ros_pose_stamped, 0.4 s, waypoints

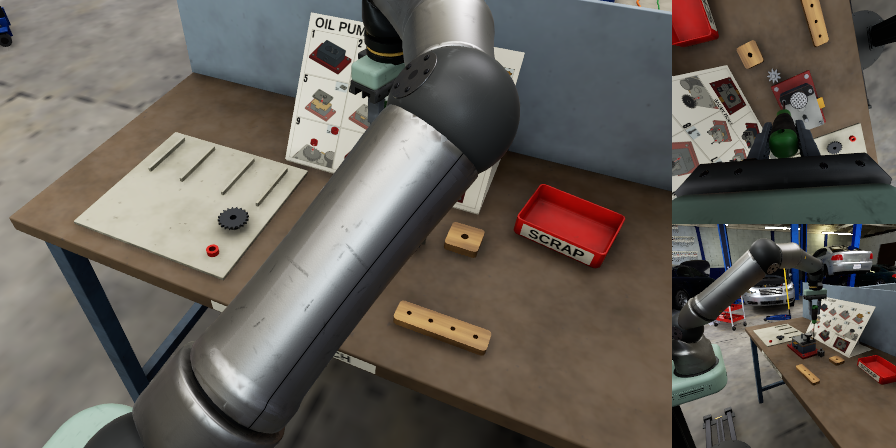R 636 28 243, 0 -1 -100, -95 31 0, 33. Camera -47 -217 741, 64 31 -70, 43 -90 -1
pose: {position: {x: 0.6357, y: 0.0278, z: 0.2428}, orientation: {x: 0.588, y: -0.809, z: 0.003, w: 0.001}}
gripper: {position: 0.0326}

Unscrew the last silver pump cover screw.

pose: {position: {x: 0.6376, y: 0.0268, z: 0.2409}, orientation: {x: 0.886, y: -0.463, z: 0.001, w: -0.001}}
gripper: {position: 0.0000}
